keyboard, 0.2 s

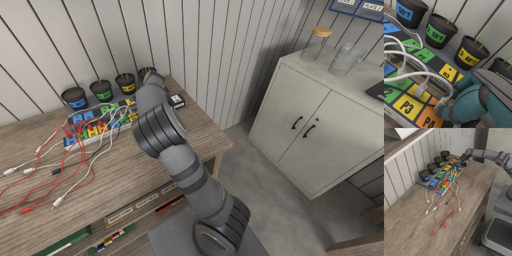R -232 517 572, -21 97 -13, -51 0 86, 2, tips 13 28 104, 14 49 106, 5 37 55. Base. Head -30 49. Camera 570, 0 75 66, 100 0 0

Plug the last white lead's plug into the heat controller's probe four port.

> x2 thumb 0 -3 2 index -1 2 2 middle 0 1 0
